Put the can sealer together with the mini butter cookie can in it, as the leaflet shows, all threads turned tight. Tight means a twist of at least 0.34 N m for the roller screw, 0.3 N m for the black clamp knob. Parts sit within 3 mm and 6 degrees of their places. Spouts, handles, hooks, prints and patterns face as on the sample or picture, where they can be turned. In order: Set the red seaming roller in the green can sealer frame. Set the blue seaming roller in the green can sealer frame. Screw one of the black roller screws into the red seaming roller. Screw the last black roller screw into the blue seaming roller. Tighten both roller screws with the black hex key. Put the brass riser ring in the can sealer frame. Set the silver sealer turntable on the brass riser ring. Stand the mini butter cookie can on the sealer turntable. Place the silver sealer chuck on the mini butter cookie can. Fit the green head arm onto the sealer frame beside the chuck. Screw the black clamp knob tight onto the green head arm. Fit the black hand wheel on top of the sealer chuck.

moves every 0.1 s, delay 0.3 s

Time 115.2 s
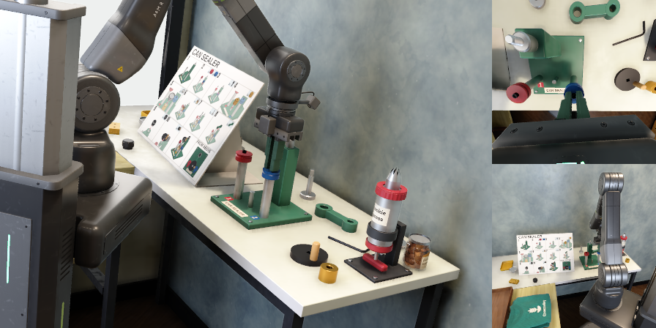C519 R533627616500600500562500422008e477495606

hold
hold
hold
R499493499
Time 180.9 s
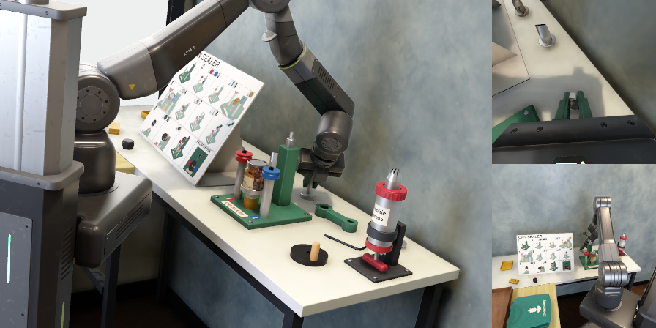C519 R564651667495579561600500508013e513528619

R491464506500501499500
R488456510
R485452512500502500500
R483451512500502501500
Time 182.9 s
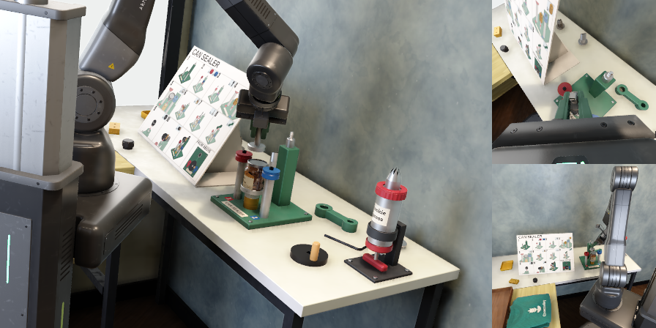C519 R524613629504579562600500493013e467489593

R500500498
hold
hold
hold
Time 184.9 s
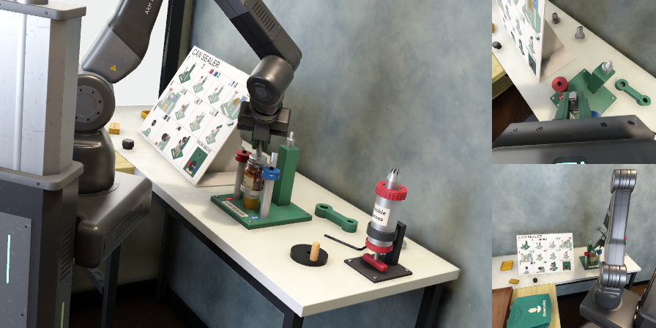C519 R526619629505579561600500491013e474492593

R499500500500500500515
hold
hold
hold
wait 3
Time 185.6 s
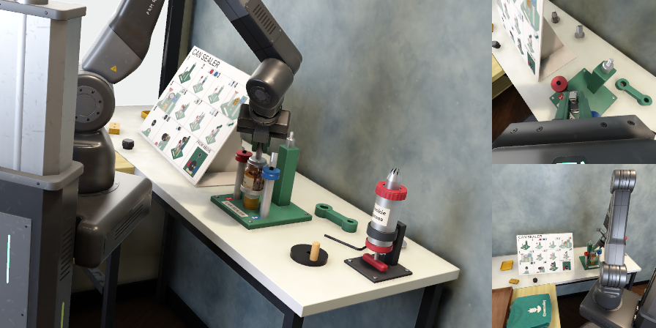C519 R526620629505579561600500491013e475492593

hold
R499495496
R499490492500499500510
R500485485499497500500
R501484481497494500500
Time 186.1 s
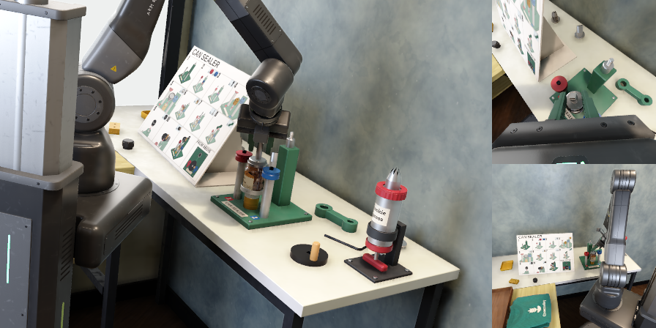C519 R526620629505579561600500491028e475492593

R505489479495487500500
R508497479492479499500
R511501478491475499500
R511502478490473498500
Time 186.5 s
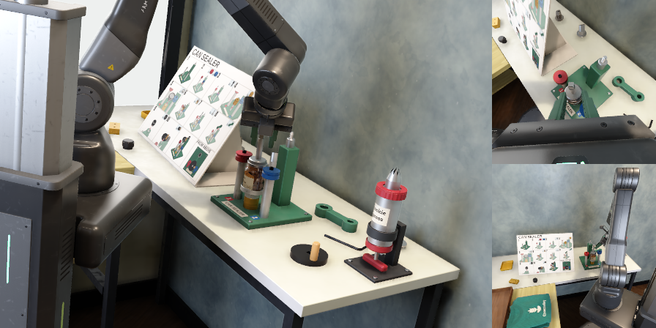C519 R526614622501581559600500498037e471490591

R511503481490474497500
R511504486491475496500
R512506491492476495500
R513508495492476494500
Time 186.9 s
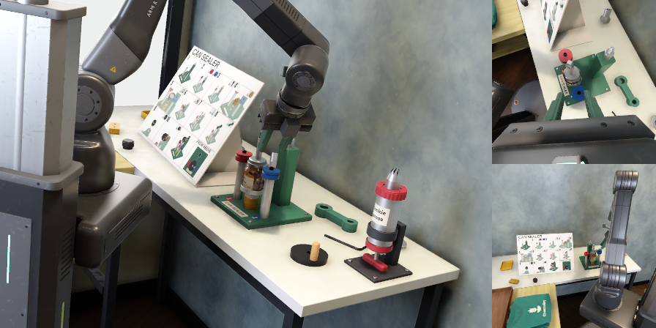C519 R532614612483588544593500536038e477493591

R515510499492473493500
R517512502492470492500
R520514506493468490500
R521515508494467488500
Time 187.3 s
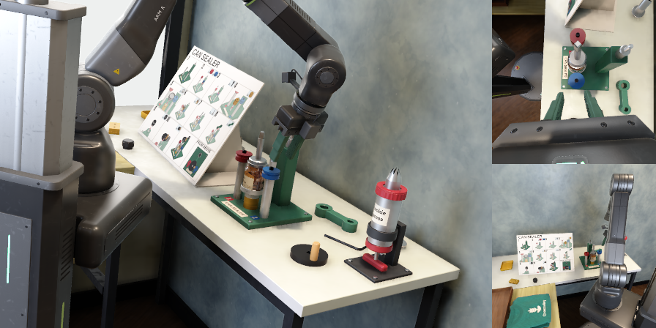C519 R537617609477594525574500568038e483496595

R521516509495465487500
R521515510497463486500
R521515511499460488500
R521515511500457491500
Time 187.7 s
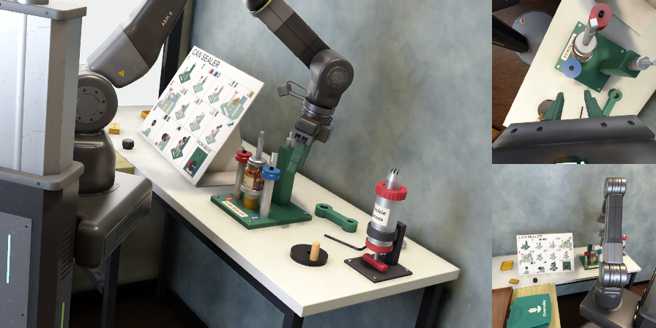C519 R547624611485599505532500595038e489500602

R521515511501453495500
R520515512501450498500
R519515512500449499500
R518515512500449500500
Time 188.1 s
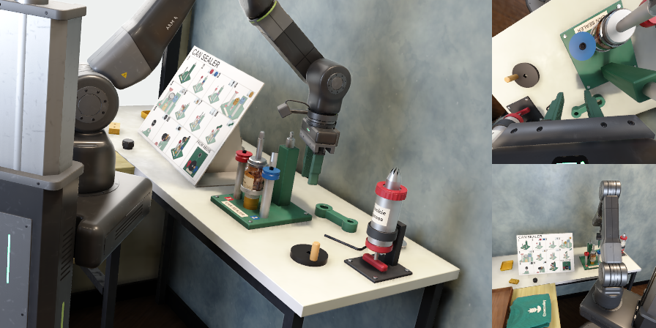C519 R556631616499600500470500595038e492504608

R518514512500449500500
R519514511500449500500
R519514511500449499500
R519515511500449499500
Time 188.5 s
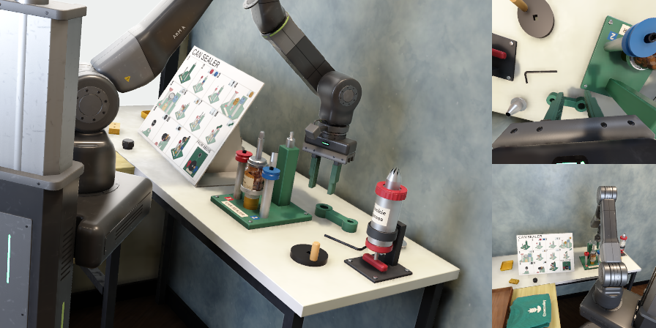C519 R565638622500600500412500548038e500511612

R517513511500452500500
R515512510500458500500
R511508507500470500500
R506504504500481500500
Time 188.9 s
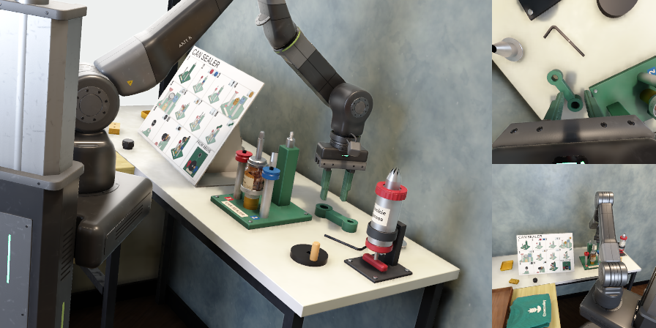C519 R574645627500600500404500473038e507520616

R502501501500491499500
hold
hold
R499499500501500500500
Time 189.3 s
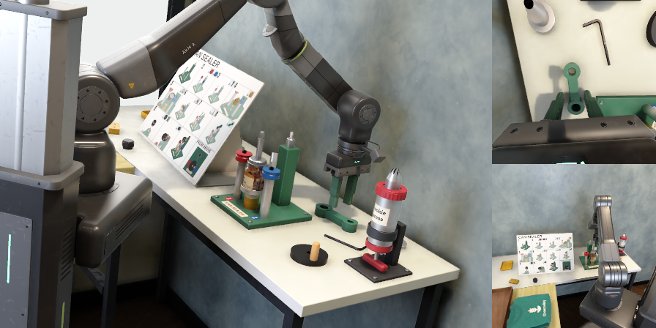C519 R578648630500600500422500437038e511526619

hold
R499499499500500500500
R499500499
R499506499
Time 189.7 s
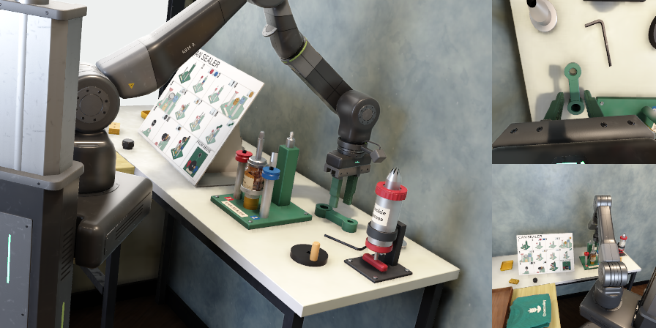C519 R578648630500600500422500437038e511526619

R499513499
R499517499500501500500
R498518499
R499516499
R499513499
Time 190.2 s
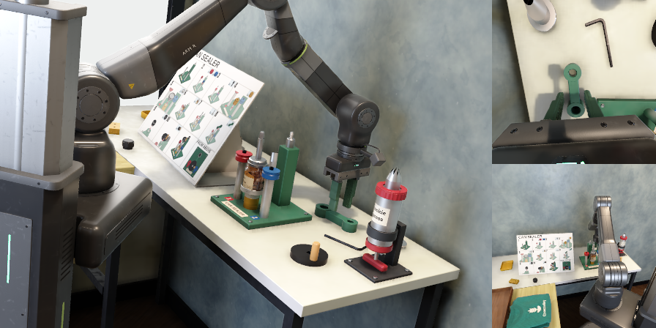C519 R578651629500600500422500437038e512527619

hold
hold
R499499500
hold
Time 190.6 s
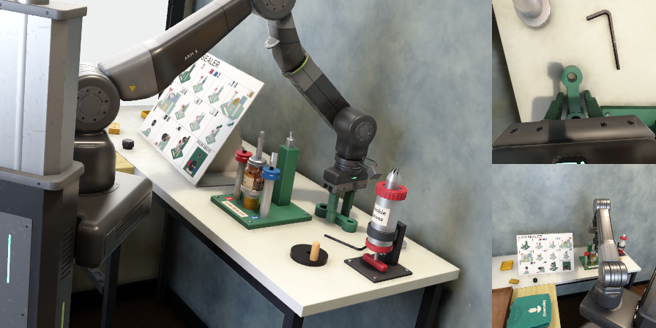C519 R578658629500600500422500438038e515532620

R499500500500500500462
hold
hold
hold
R499497499
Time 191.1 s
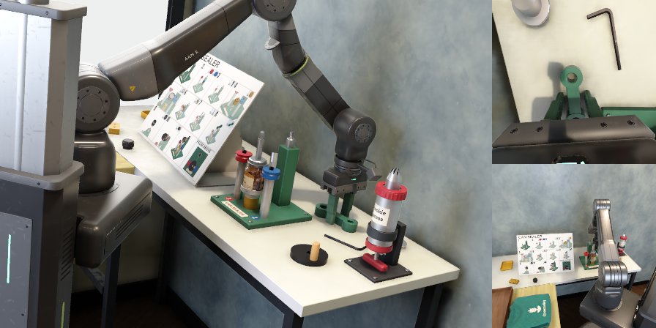C519 R578659629500600500422500438038e515532620

R499492499
R498483500500502500500
R493469500500510500500
R487457501500520500500
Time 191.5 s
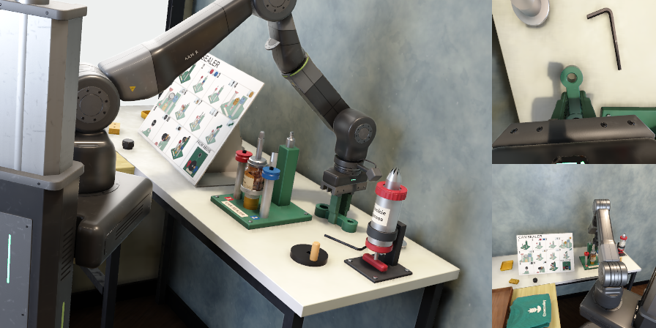C519 R578659629500600500422500438022e515532620

R481449502500528500500
R478447502500533500500
R477447502500535500500
R477448502500536500500
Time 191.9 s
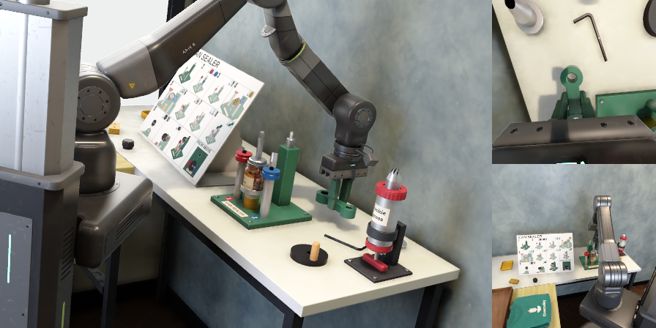C519 R575647629500600500413500451022e510524619

R474449502500537500500
R470452503500538500500
R463458504500540500500
R457465505500541500500
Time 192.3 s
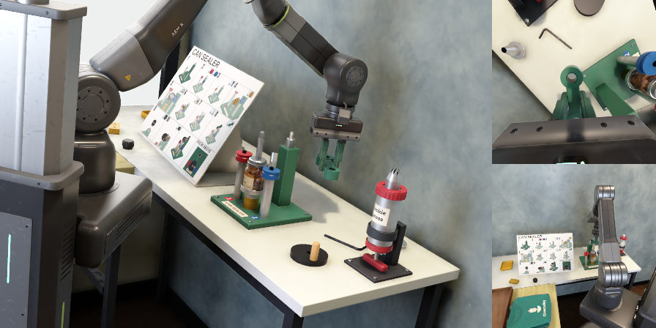C519 R566625631500600500400500500022e495508615

R454476505500538500500
R456486504501533501500
R467493503501523501500
R479497502500514500500
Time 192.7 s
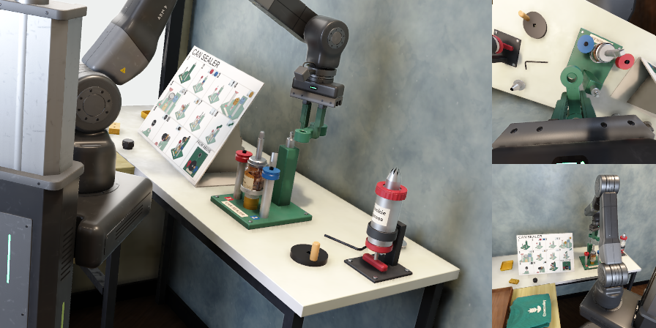C519 R551607632500600499418501557022e477496610

R490499501500507500500
hold
R499498500
hold
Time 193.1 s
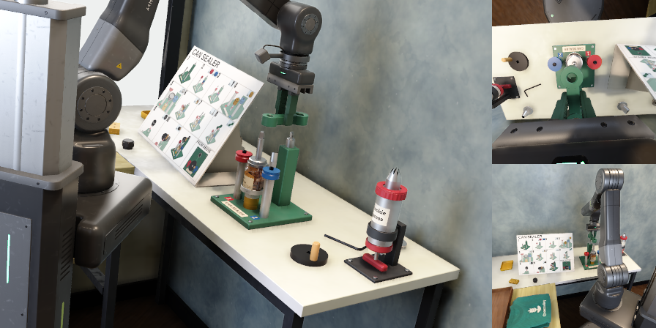C519 R536604634500600500444500583022e466491607

hold
hold
hold
R498497499
hold
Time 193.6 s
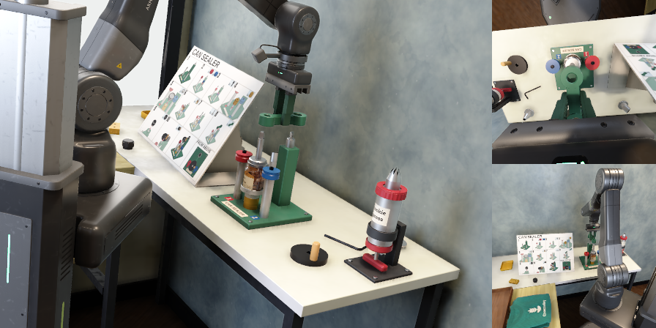C519 R535604634499600500445500584022e466491607

hold
hold
R497501498
R495504496500501499500
R495506497
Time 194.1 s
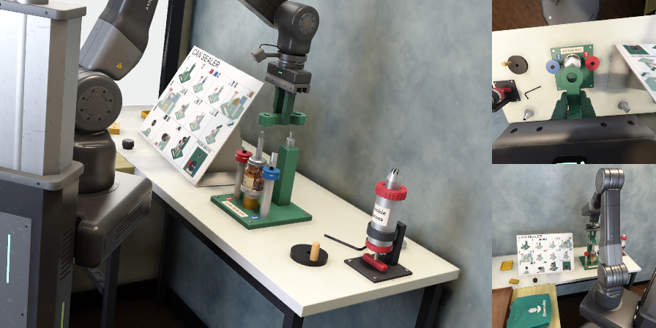C519 R535604634499600500445500584022e466491607

R497506499
R499508499
R499508499
R499508500
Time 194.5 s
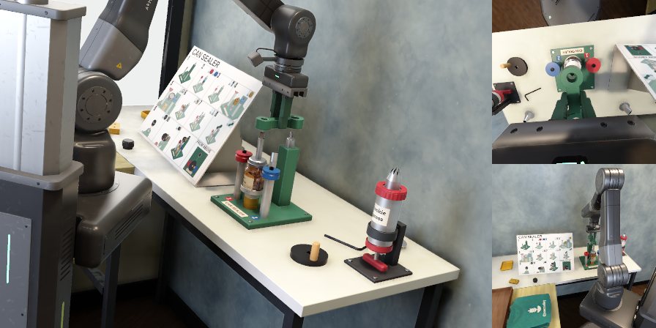C519 R534607633500600500446500584022e466491607

R498508500
R499508500
R499507499
R499509499
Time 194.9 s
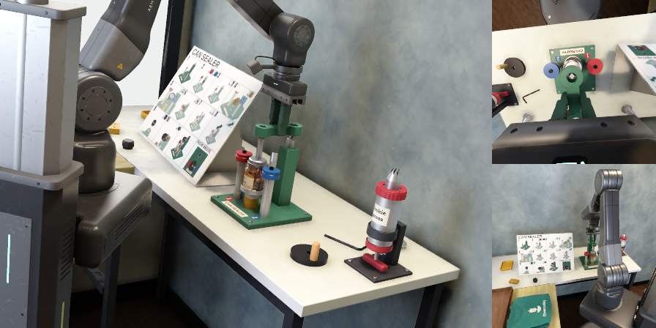C519 R534611633500600500446500584022e468492608

R499511499
R499511499
R499507499
R499502499
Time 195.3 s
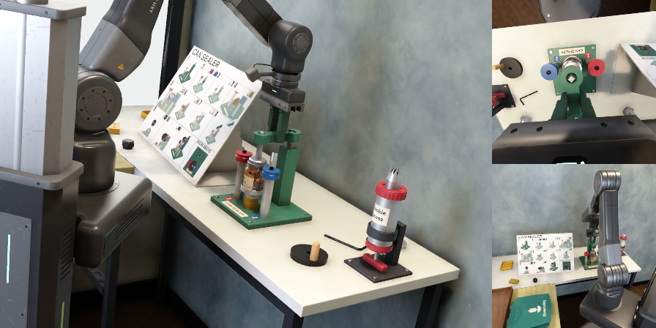C519 R534615633500600500446500584022e470493610

hold
hold
R499499499499500500512
hold
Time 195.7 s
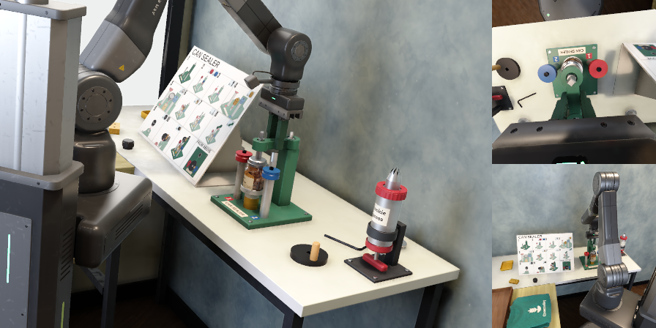C519 R534619633500600500446500584022e472494611

R499499499500501500500
hold
hold
hold
hold
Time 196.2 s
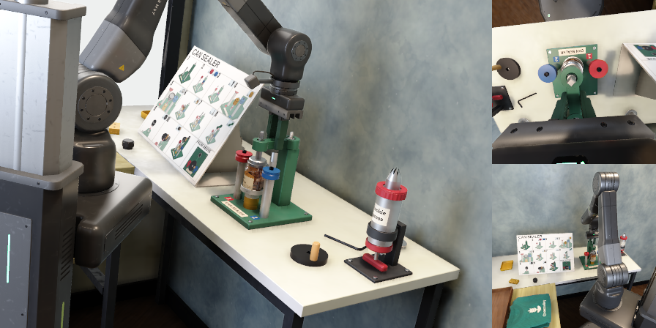C519 R534619633500600500446500584022e472494611

hold
R499493500
R498486501500499500516
R494481503500497500500
R489479507500493500500
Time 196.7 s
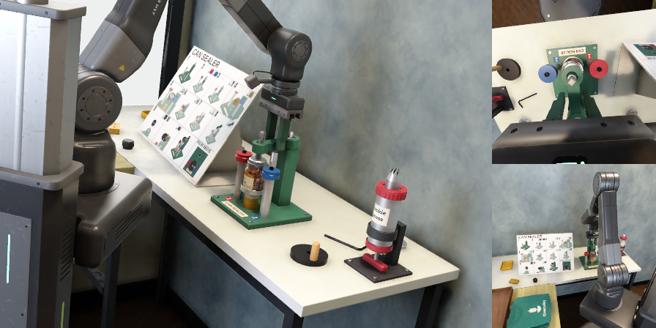C519 R534619633500600500446500584034e472494611

R478486515500485500500
R467494522500477500500
R460500528500472500500
R457502530500470500500
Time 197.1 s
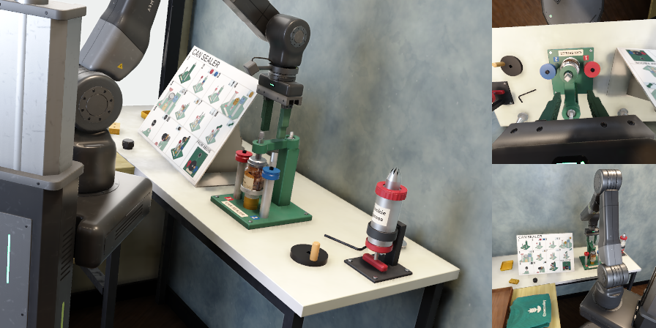C519 R531611635500600500439500580050e467492609

R457506531500469500500
R458509532501469500500
R460513533501469501500
R461516533500469501500
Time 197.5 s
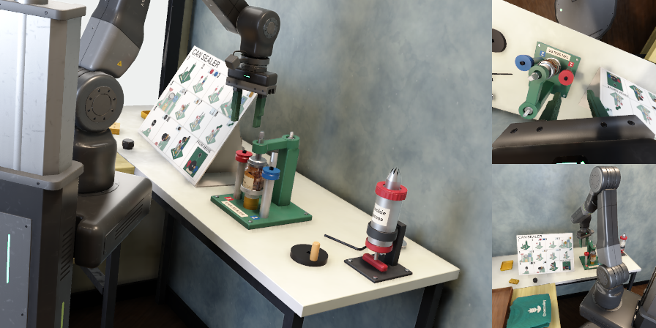C519 R514611648500600499412501547050e458489611

R462518534500469500500
R462518533501470500500
R463519533501470501500
R463519533500469501500
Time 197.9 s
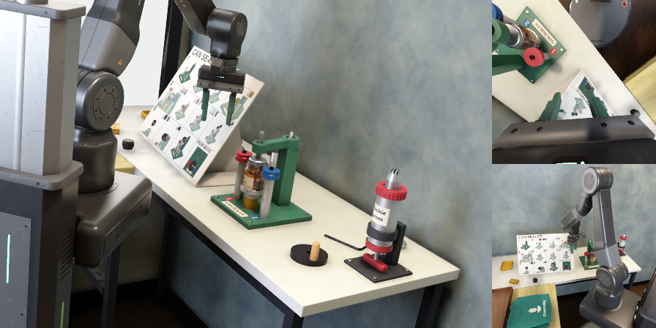C519 R496617662500600499400500502050e452490617

R463519533500469500500
R463519533501469500500
R463519533501470501500
R463519533500470501500
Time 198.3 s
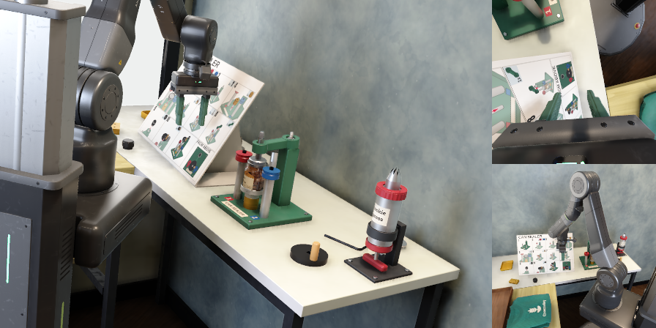C519 R480626677500600499410500456050e448494629

R463519533500469500500
R463519532501469500500
R463518532501470501500
R463518532500470501500
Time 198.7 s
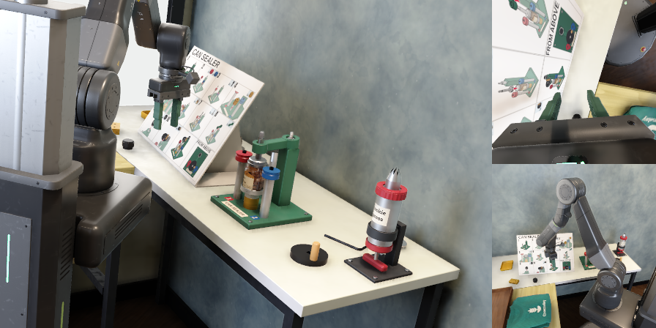C519 R464634692500600499439500421050e441500642

R466517530500472500500
R470515526501475500500
R479510518501482501500
R487506511500489501500
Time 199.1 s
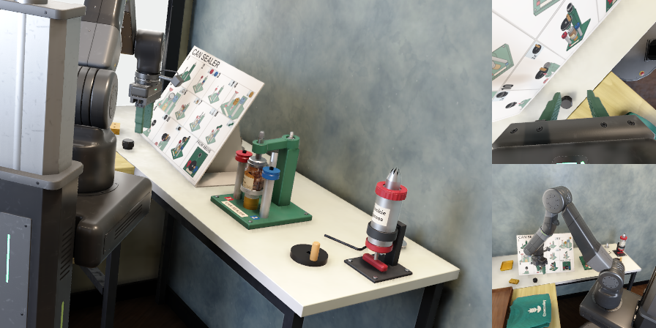C519 R448643706500600499481499402050e433508653

R495502505
R499500501501499500500
hold
hold
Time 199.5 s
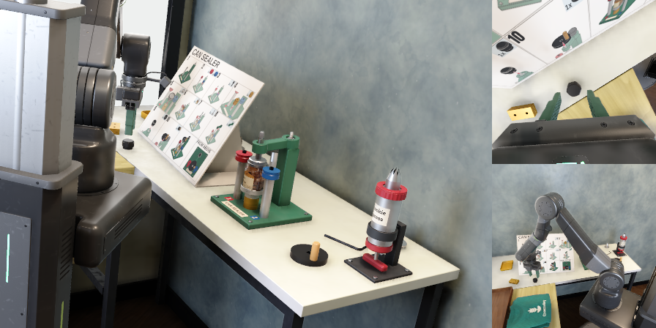C519 R439647714500600499505499400050e427514660

hold
hold
R501500498
R502500498
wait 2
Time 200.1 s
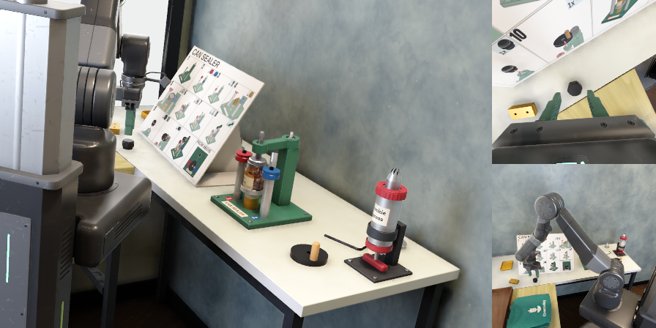C519 R439647714500600500505500400050e427514660

R500499499
hold
R500502499
R499509499
R499515499
R500517499
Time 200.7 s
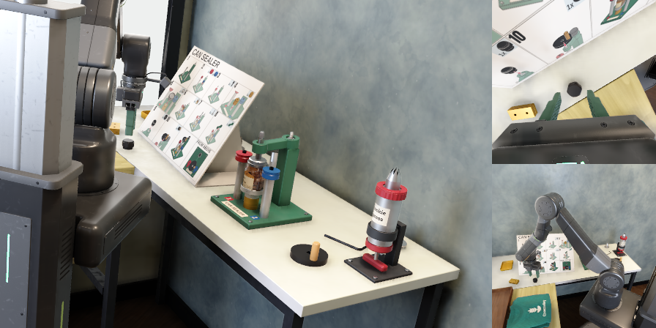C519 R440647713500600500505500400050e427514660

R500516498
R500514499
R500509499
hold
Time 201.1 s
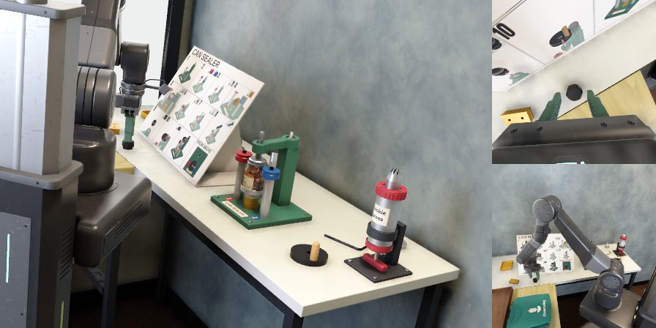C519 R439653713500600500505500400050e426517663

R500499499500500500500
hold
hold
R500499499500500500460
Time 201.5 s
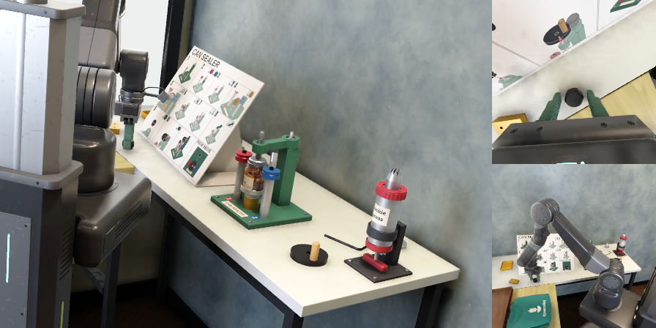C519 R439657713500600500505500400050e426520666

R500499499500500500460
R500500499500500500460
hold
hold
R501499499500500500467
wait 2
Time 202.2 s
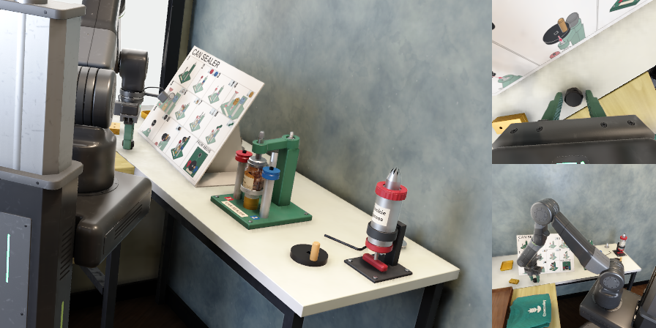C519 R439657713500600500505500400033e426520666

R500496499
R500490499
R505483495
R514478489500499500500
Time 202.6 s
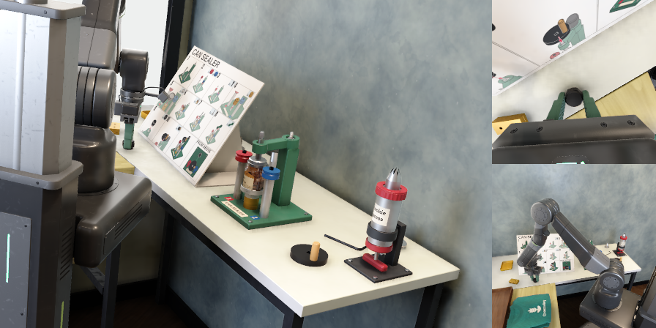C519 R439657713500600500505500400032e426520666

R524476481500497500500
R532476475500497500500
R536476471500497500500
R537476469500496500500
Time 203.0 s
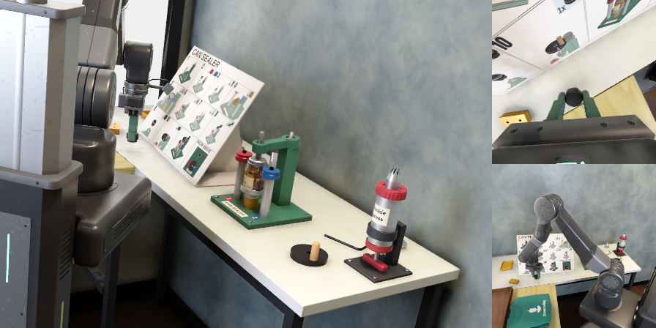C519 R443650710500600500507500400032e428515661

R537476469499496500500
R537476470499496500500
R537476470500497500500
R538476470500497500500
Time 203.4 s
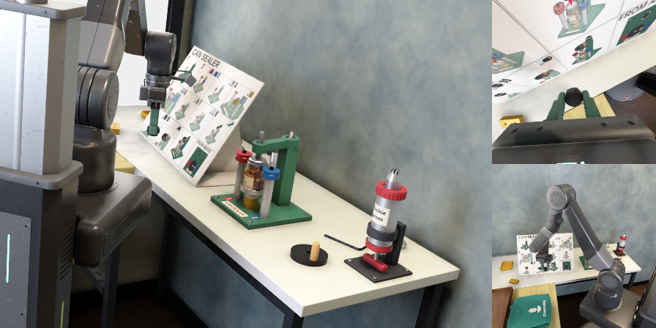C519 R459639698500600500512500401032e437506651

R537476470500496499500
R537477471500496499500
R537477470499497500500
R537476470499497500500
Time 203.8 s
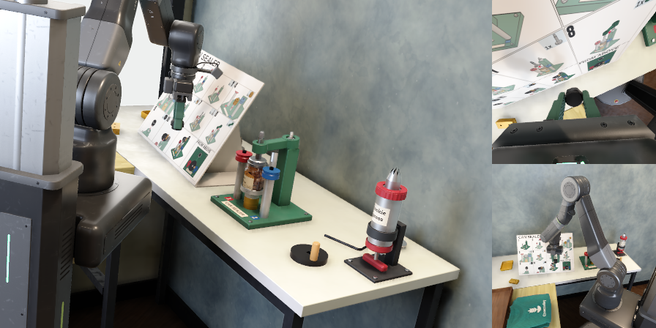C519 R475629685499600500517500402032e445498638

R537476470500496499500
R537477470500496499500
R538479469500496500500
R539481470499497500500
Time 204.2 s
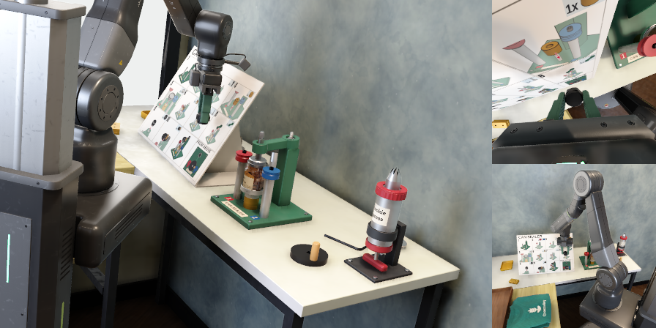C519 R492619672499600500523500403032e451493626

R540483470499497499500
R540486470500496499500
R541488469500496500500
R541491469499496500500
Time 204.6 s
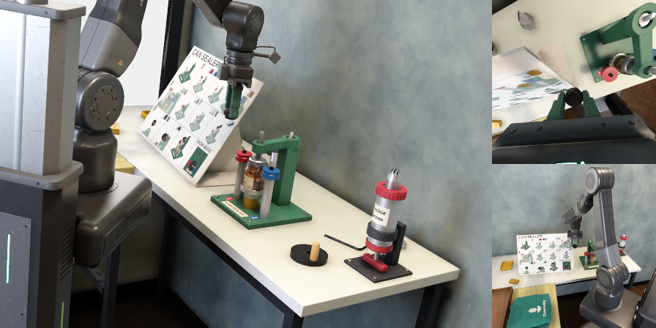C519 R509610659499600500528500404032e455490616

R540494471499497499500
R537496474500497499500
R529497479
R519498486500498500500
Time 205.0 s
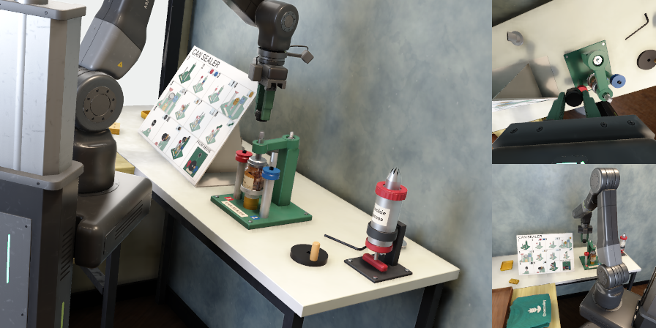C519 R527606646499600500534500406032e462490611

R510499493
R503499497
hold
hold
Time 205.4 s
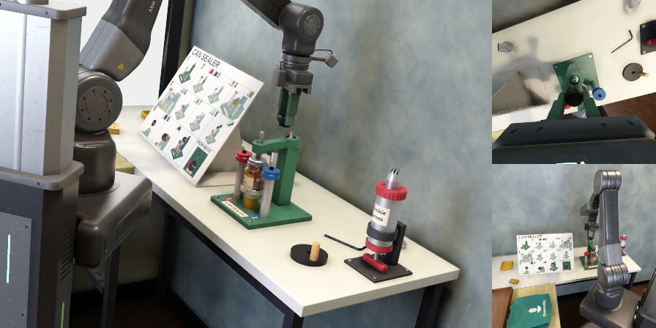C519 R539605638499600500537500407032e469492610

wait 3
R497500500
hold
R498499501
hold
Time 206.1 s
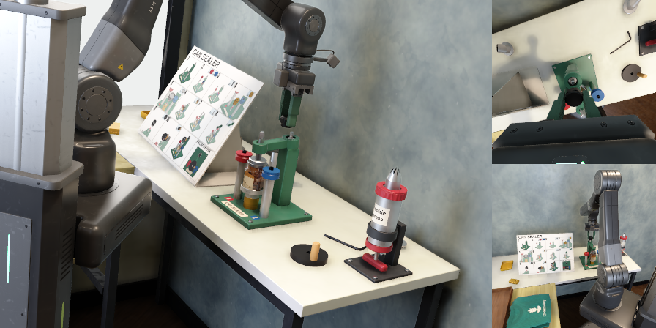C519 R539605638500600500537500407032e469492610

hold
R503500501500500499500
R507501502
R509503503
